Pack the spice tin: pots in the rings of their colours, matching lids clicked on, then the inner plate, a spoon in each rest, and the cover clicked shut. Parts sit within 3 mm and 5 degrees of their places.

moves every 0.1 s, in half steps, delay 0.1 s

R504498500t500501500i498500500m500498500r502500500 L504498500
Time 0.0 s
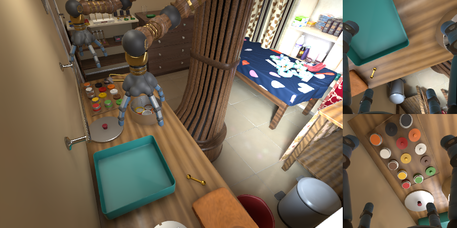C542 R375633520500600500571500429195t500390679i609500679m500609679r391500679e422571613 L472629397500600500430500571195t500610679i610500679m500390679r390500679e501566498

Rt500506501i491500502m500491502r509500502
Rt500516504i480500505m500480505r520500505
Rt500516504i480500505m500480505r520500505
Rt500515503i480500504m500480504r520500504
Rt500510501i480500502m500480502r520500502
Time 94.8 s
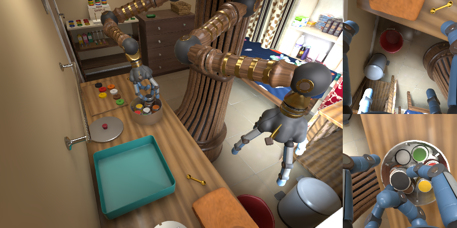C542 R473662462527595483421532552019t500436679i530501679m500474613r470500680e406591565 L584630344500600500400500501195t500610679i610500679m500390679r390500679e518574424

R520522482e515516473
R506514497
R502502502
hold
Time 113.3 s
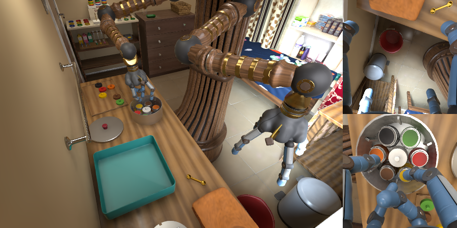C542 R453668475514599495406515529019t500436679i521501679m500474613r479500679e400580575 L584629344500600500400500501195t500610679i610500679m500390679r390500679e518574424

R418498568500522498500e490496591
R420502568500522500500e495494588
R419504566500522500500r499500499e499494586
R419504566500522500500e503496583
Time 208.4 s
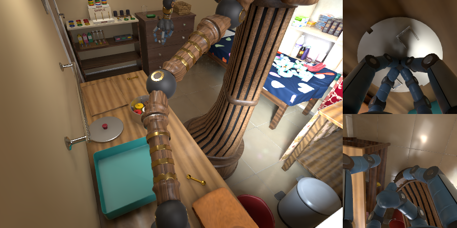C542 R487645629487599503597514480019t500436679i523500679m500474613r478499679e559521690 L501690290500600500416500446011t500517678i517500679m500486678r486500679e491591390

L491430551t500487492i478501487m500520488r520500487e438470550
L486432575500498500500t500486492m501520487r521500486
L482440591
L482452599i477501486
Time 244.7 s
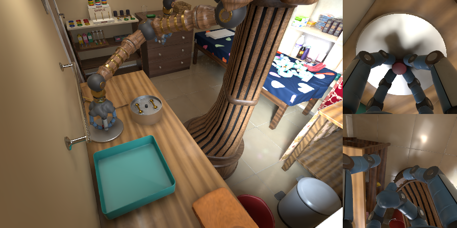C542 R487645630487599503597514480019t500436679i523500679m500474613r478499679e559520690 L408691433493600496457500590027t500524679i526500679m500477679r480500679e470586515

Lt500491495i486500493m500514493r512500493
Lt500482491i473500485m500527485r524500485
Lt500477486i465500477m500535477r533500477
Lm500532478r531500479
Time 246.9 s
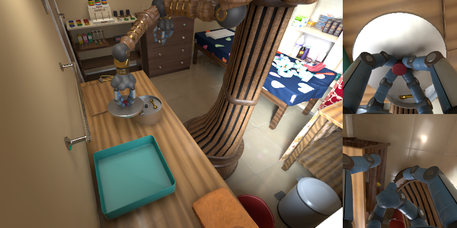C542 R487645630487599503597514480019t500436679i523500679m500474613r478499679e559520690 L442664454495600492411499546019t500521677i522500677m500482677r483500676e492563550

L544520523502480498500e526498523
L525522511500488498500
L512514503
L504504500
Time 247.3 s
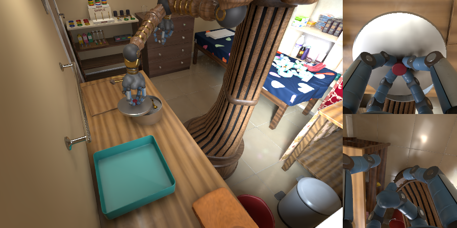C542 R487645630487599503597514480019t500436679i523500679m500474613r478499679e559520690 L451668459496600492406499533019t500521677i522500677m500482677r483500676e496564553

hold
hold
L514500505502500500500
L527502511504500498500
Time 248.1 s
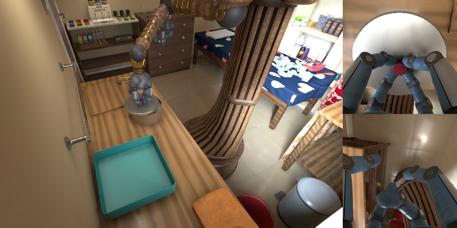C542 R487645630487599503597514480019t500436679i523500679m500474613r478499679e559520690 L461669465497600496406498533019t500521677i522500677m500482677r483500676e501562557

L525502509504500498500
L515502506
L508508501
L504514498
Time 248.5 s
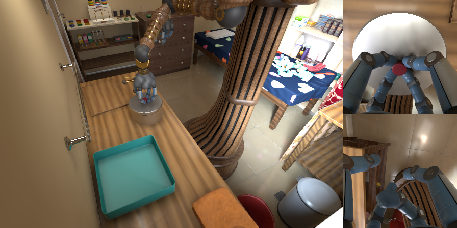C542 R487645630487599503597514480019t500436679i523500679m500474613r478499679e559520690 L464670467498600498406498533019t500521677i522500677m500482677r483500676e502563558

L502518498
L500518498
L500518498
L502518498
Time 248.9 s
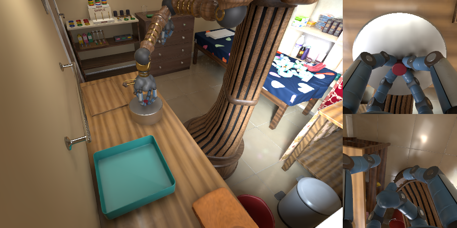C542 R487645630487599503597514480019t500436679i523500679m500474613r478499679e559520690 L464674467498600498406499533019t500520677i522499677m500482677r483500676e502565557

L500520498i469501479m500531479r530500479
L500526498
L500526498
hold
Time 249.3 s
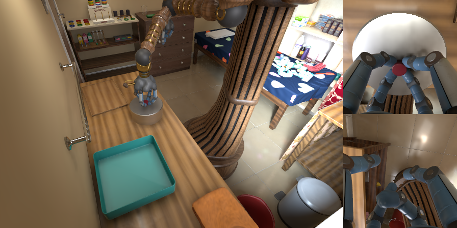C542 R488645630486599503597514480019t500436679i523500679m500474613r478499679e559521690 L465674467498600498406498533019t500520676i522499677m500482676r483500676e502566557

L500514498
L500504498
L500496498
L500490498
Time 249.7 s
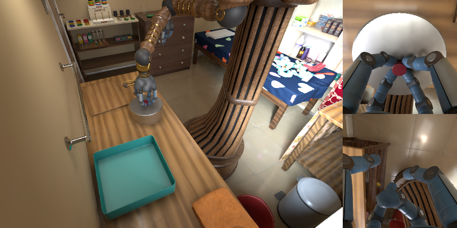C542 R487646630487599503597514480019t500436679i523500679m500474613r478499679e559521690 L465674467498600498406499533019t500520676i522499677m500482676r483500676e502566557

hold
hold
hold
hold
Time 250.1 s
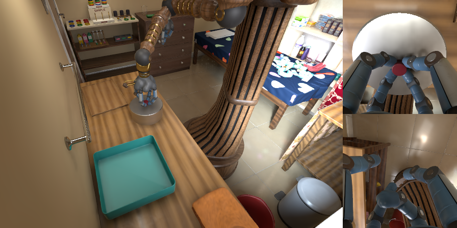C542 R487645630487599503597514480019t500436679i523500679m500474613r478499679e559520690 L465674467498600498406499533019t500520677i522499677m500482676r483500676e502566557

L500494496t500484491i476501485m500524485r523500485
Lt500495497i491500496m500509496r508500496
Lt500501500i501500500m500499500r499500500
Lt500501500i501500500m500499500r499500500
Lt500501499i501500499m500499499r499500499
L500494498t500501499i501500499m501499499r499500499
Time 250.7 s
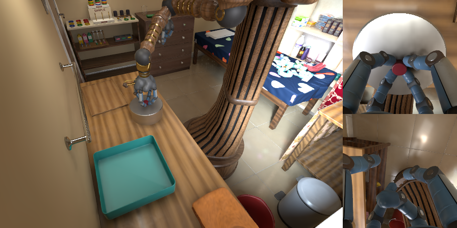C542 R487645630487599503597514480019t500436679i523500679m500474613r478499679e559520690 L464674467498600498406499533024t500523677i524499678m499479678r480500677e502565557

L500480498t500506500i505500500m501493500r494500500
L502462498t500514501i513501500m501485500r484500500
L504444496t500519501i519501501m500478500r476501500
L505436490t500515501m500482501r480500501e498452504
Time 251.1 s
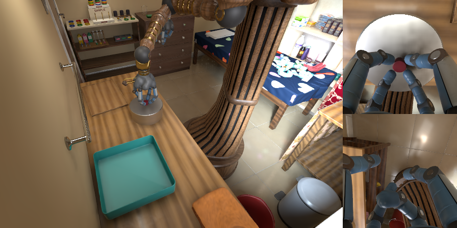C542 R487645630487599503597514480019t500436679i523500679m500474613r478499679e559520690 L464668467498600498406498533044t500533678i532500677m500469677r470500677e502561558

L510440477t500508501m500490501r489500501
L518450462m500497501r497500501
L528460441
L536468425
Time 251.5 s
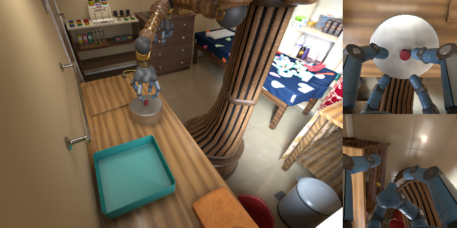C542 R487645630487599503597514480019t500436679i523500679m500474613r478499679e559520690 L467656461497600498406498533069t500545679i544500678m500456678r455500678e497554555

L538478422
L536486429
L528492447
L518494464
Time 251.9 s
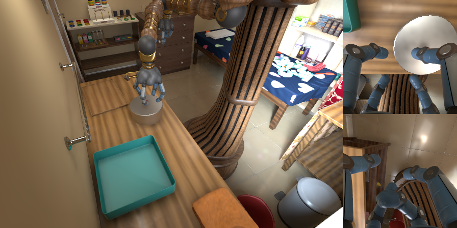C542 R487645630487599503597514480019t500436679i523500679m500474613r478499679e559520690 L475651445498600498406498533069t500545679i545500679m500455679r455500679e486557545

L510496481
hold
hold
hold
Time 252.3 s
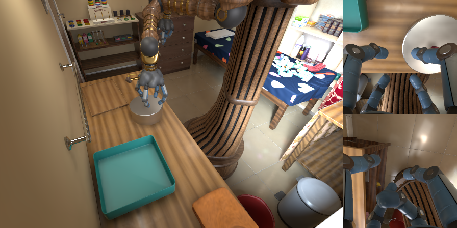C542 R487645630487599503597514480019t500436679i523500679m500474613r478499679e559520690 L476651442498600498406498533069t500545679i545500679m500455679r455500679e485558544

hold
hold
hold
hold
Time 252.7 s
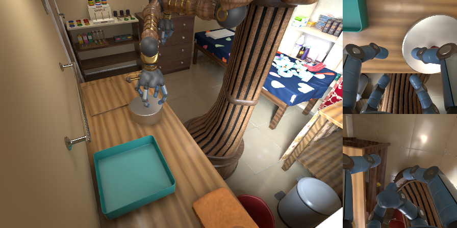C542 R487645630487599503597514480019t500436679i523500679m500474613r478499679e559520690 L476651442498600498406499533069t500545679i545500679m500455679r455500679e485558544

hold
hold
hold
hold
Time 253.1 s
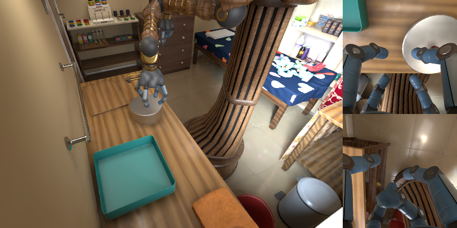C542 R487645630487599503597514480019t500436679i523500679m500474613r478499679e559520690 L476651442498600498406499533069t500545679i545500679m500455679r455500679e485558544

done
